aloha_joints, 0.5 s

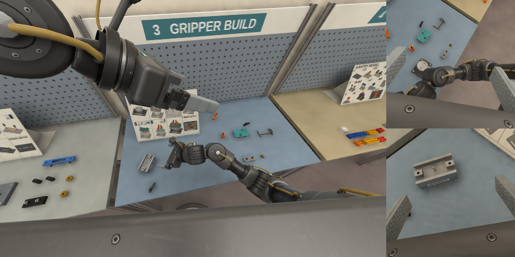R joints 21 8 -51 106 -43 -48 -139, 415 120 998, 32 72 -62, 92 -40 1, 110. L joints 138 29 -87 144 -42 -5 -13, 335 -17 1449, 32 -74 -59, -88 -47 12, 110. Torso joints 925. Base. Camera 124 -4 1611, 59 -4 -80, -6 -100 0
[2.404, 0.505, -1.511, 2.511, -0.728, -0.083, -0.228, 1.00, 0.369, 0.141, -0.891, 1.853, -0.751, -0.846, -2.424, 1.00, 0.925, 0.000, 0.000, 0.000]

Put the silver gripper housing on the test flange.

[2.405, 0.503, -1.511, 2.512, -0.727, -0.084, -0.226, 1.00, 0.433, -0.067, -1.048, 1.433, -0.537, -0.699, -2.665, 1.00, 0.925, 0.000, 0.000, 0.000]
